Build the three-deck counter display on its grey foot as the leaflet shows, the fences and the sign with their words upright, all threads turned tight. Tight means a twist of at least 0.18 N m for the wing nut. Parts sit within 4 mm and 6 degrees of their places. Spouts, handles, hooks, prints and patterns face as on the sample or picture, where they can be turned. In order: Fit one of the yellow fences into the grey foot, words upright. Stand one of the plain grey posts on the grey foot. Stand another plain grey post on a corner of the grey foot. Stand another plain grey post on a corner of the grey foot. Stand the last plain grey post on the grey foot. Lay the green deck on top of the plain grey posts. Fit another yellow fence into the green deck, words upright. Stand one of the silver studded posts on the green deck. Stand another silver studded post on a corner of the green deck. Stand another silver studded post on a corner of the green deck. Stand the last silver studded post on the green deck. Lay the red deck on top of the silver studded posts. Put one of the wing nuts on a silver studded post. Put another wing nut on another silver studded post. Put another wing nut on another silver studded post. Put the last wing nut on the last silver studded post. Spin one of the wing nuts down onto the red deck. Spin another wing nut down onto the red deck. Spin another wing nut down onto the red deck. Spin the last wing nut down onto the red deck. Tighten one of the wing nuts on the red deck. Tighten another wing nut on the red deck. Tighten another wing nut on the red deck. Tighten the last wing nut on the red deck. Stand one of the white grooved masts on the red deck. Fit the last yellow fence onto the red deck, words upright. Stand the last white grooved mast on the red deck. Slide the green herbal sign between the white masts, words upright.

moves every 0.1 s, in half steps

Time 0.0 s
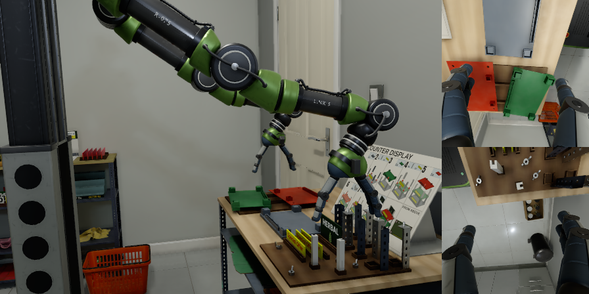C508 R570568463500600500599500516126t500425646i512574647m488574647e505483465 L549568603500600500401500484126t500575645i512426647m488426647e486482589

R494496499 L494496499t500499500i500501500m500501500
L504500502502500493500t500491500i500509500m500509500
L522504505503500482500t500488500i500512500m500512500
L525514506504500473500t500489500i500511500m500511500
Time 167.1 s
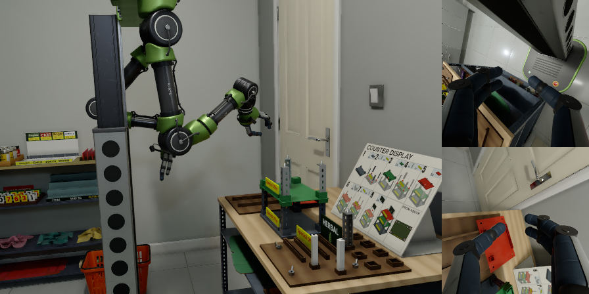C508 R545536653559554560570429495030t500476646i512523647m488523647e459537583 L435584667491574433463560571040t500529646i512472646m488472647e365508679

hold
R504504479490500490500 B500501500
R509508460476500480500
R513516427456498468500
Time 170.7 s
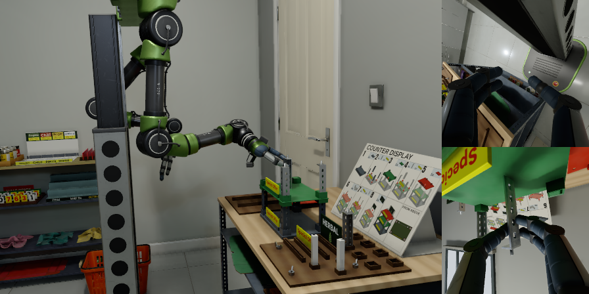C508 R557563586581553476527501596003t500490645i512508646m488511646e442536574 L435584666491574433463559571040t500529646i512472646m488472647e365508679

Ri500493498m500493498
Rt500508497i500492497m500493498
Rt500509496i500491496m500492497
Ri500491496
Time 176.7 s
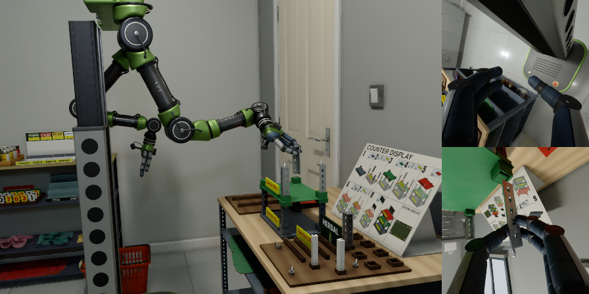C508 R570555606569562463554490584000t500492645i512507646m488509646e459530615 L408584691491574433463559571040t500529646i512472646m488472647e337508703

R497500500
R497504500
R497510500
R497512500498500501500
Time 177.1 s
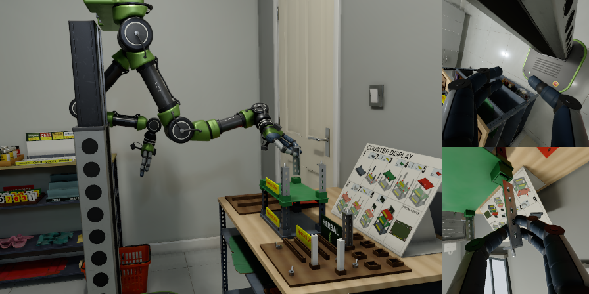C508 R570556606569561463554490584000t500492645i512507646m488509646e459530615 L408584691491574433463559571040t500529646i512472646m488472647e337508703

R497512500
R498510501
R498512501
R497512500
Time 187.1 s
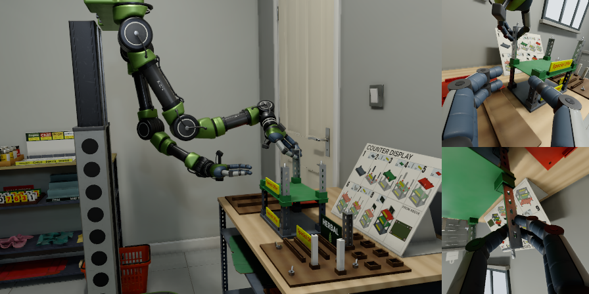C508 R570558606561571465556492582000t500492645i512507646m488508645e464528616 L524576624592498460460500408040t500529646i512472646m488472647e417536705

hold
hold
hold
R496492501
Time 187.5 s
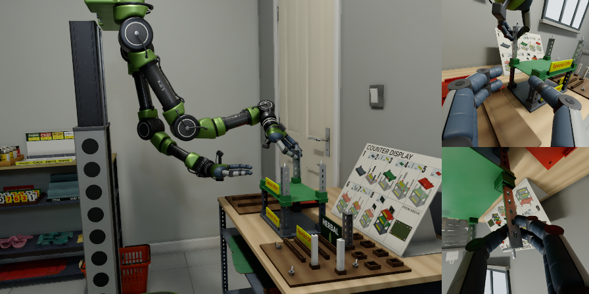C508 R571558606561571465556492582000t500492645i512507646m488507645e464528616 L524576623592498460460500408040t500529646i512472646m488472647e416536705

R496486501
hold
R498490501
hold
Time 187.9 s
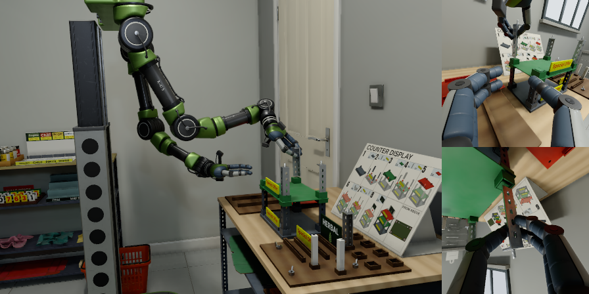C508 R570557606561571465556492582000t500492645i512507646m488507645e464528616 L524576623592498460460500408040t500529646i512472646m488472647e416536705

R498496501
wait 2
R496498498503500500500
R495498497508502501500
R493500495510502502500
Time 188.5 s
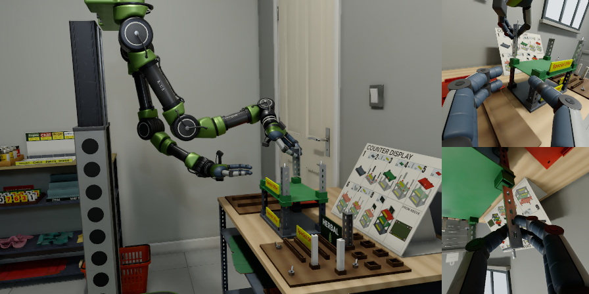C508 R570557605560573467557491582000t500492645i512507646m488507645e464528616 L524576623592498460460500408040t500529646i512472646m488472647e416536705

R495504497507502502500
R497508500
R497510500
R498512501
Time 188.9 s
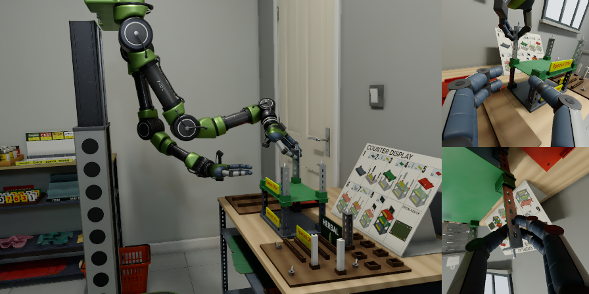C508 R570558605559574468557489581000t500492645i512507646m488508645e464528615 L524576623592498460460500408040t500529646i512472646m488472647e416536705

R498512501
R497498500
R497496500
hold
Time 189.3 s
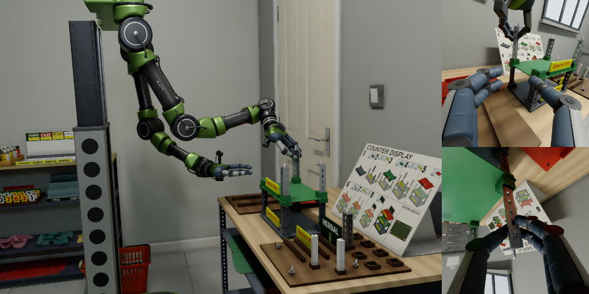C508 R570558605559574468557489581000t500492645i512507646m488507645e464528615 L524576623592498460460500408040t500529646i512472646m488472647e417536705

hold
hold
hold
R496492501
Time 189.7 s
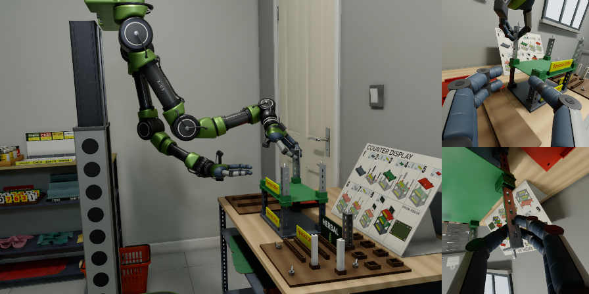C508 R570558605559574468557489581000t500492645i512507646m488507645e464528615 L524576623592498460460500408040t500529646i512472646m488472647e416536705

R496486501
hold
R498490501
hold
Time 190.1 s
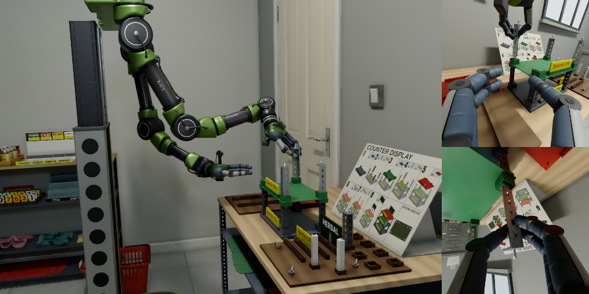C508 R570557605559574468557489581000t500492645i512507646m488507645e464528615 L524576623592498460460500408040t500529646i512472646m488472647e416536705

hold
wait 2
R499498506504502502500
R502498509507502502500
R502502506
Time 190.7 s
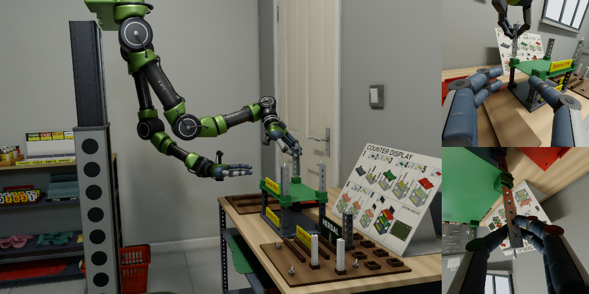C508 R570557606558575469558488580000t500492645i512507646m488507645e465527615 L524576623592498460460500408040t500529646i512472646m488472647e416536705

R501506504
R498508501
R497510500
R496512501
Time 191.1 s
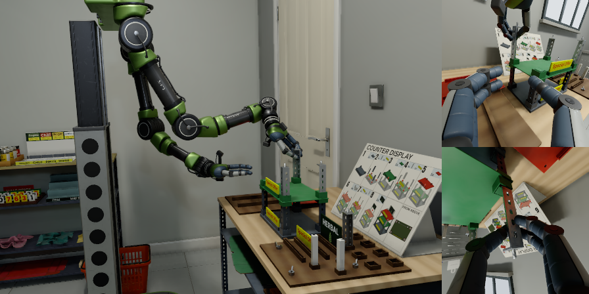C508 R571558606558575469558487580000t500492645i512507646m488507645e466527615 L524576623592498460460500408040t500529646i512472646m488472647e416536705

R497514500
R498498501
R498496501
R500496500t500509496i500488494m500494498
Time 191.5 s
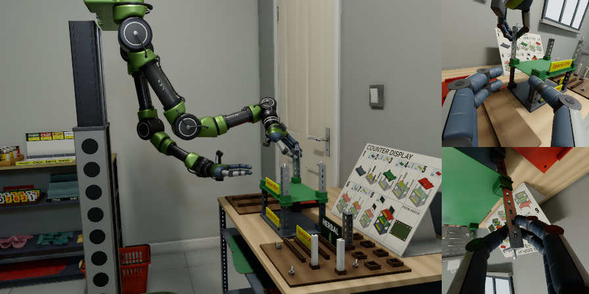C508 R571558606558575470558487580000t500493645i512507646m488507645e466527615 L524576623592498460460500408040t500529646i512472646m488472647e417536705

hold
hold
hold
R496490501
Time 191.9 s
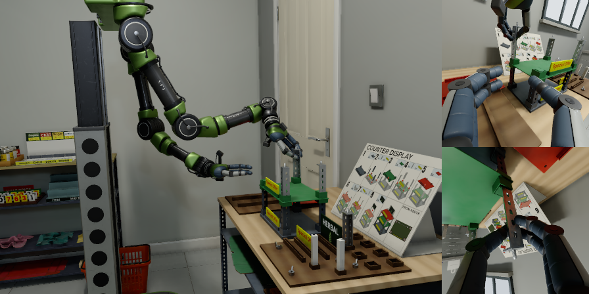C508 R571558606558575470558487580000t500493645i512507646m488507646e466527615 L524576623592498460460500408040t500529646i512472646m488472647e416536705

R496486501
R498486501
R498490501
hold
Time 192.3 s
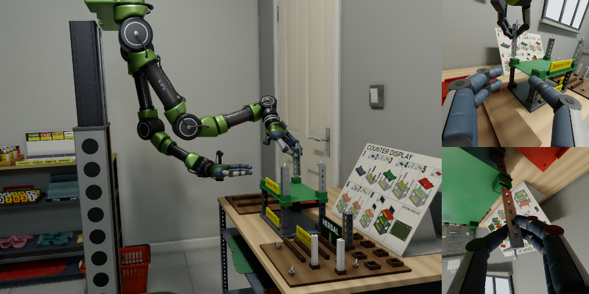C508 R571557606558575470558487580000t500493645i512507646m488507646e466527615 L524576623592498460460500408040t500529646i512472646m488472647e416536705

hold
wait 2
R494498499504502502500
R493500498508502504500
R493502498
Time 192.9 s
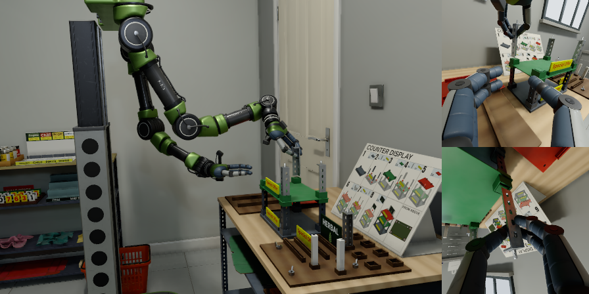C508 R570557606557576470559487580000t500493645i512507646m488507646e466527615 L524576623592498460460500408040t500529646i512472646m488472647e416536705

R496506498
R496510498
R497512500
R497512503
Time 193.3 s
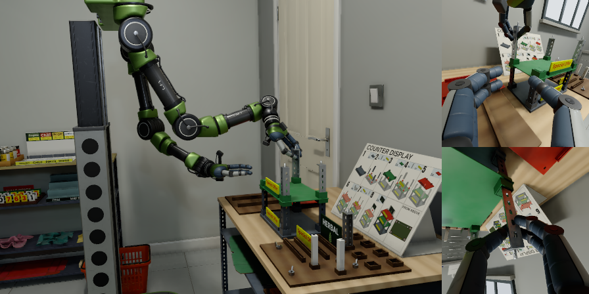C508 R570559605557577472559486579000t500493645i512507646m488507646e466527615 L524576623592498460460500408040t500529646i512472646m488472647e416536705

R497512503
R497514503
R497512500
R497512500
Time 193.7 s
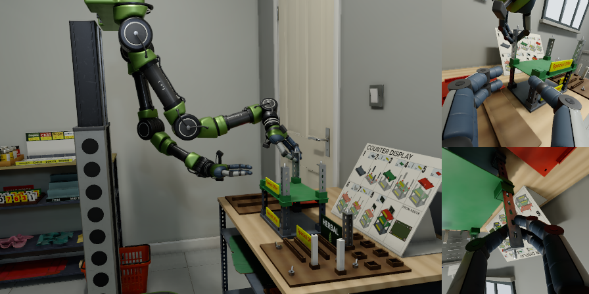C508 R570561606557577472559486579000t500493645i512507646m488507646e466527615 L524576623592498460460500408040t500529646i512472646m488472647e416536705

R497512500
R498512501
R498508501
hold
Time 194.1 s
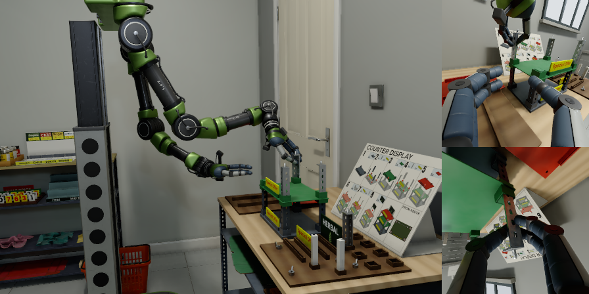C508 R570563605557577472559486579000t500493645i512507646m488507646e465527615 L524576623592498460460500408040t500529646i512472646m488472647e416536705

hold
Rt500507497i500491495m500495498
Rt500503499i500496498m500498499
Rt500499500i500501500m500501500
Rt500498500i500502500m500502500
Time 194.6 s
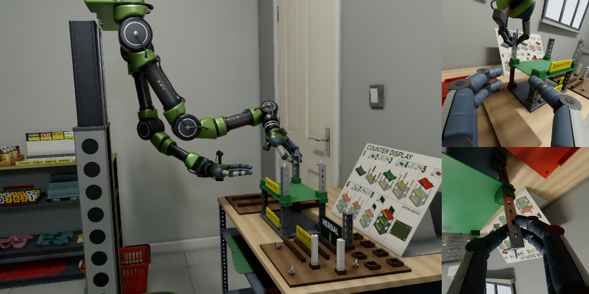C508 R570563605557577472559486579000t500491645i512508646m488509646e465527615 L524576623592498460460500408040t500529646i512472646m488472647e416536705

Rt500496500i500504500m500503500
Rt500495500i500505500m500504500
Rt500487500i500513500m500512500
Rt500481500i500519500m500519500
Rm500516500
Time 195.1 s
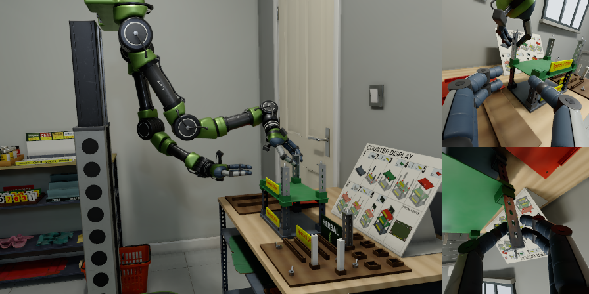C508 R570564605557577472559486579022t500480645i512519646m488519646e465527615 L524576623592498460460500408040t500529646i512472646m488472647e417536705

Rt500490500
Rm500504500
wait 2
R497498500
R497498497
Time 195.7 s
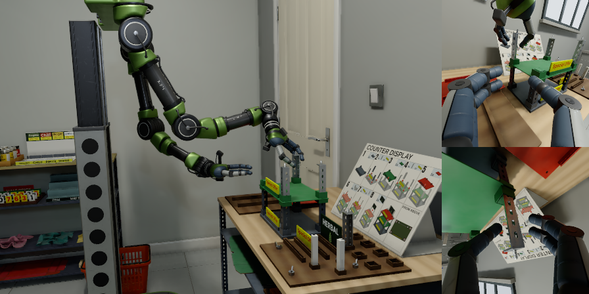C508 R570564605557577472559486579042t500470645i512529646m488529646e465527615 L524576623592498460460500408040t500529646i512472646m488472647e416536705

hold
R496498495
R496498495
R495498494
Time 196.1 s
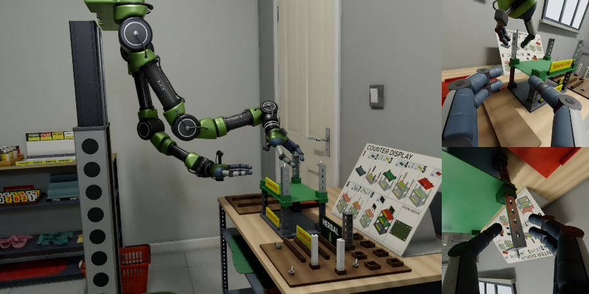C508 R570564605557577472559486579042t500470645i512529646m488529646e465527614 L524576623592498460460500408040t500529646i512472646m488472647e416536705

R495498494
R495496494 L497498503
R495482497 L484502513503504497500
R496464498 L466506528508510494500
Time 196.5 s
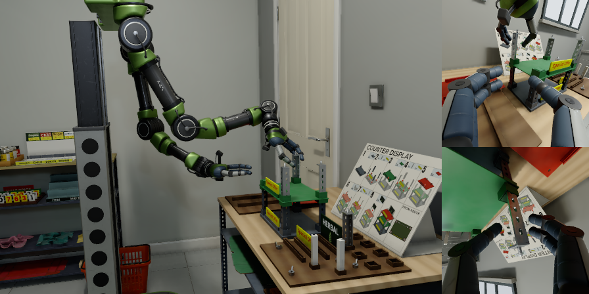C508 R569562604557577472559486579042t500470645i512529646m488529646e465528614 L523576624591498459459501409040t500529646i512472646m488472647e416536705

R497446500 L436512549517516489500
R498432501 L410518570524522486500
R501418502 L390520586533528484500
R503408497499498498500t500503500i500498500m500498500 L379522595539530484500
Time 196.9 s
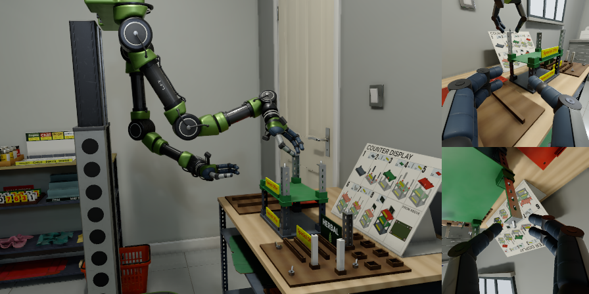C508 R570551604557577472559485579042t500470645i512529646m488529646e466527614 L508579636585497447448518417040t500529646i512472646m488472647e404537713

R505418468499494506500t500504500i500496500m500496500 L373524597544530485500
R500442430500488516500t500504500 L373524597548528487500
R492480401502488524500t500504501i500496501m500496501 L372522596554528490500
R483514393501490530500t500502500i500499500m500499500 L370520594556526493500
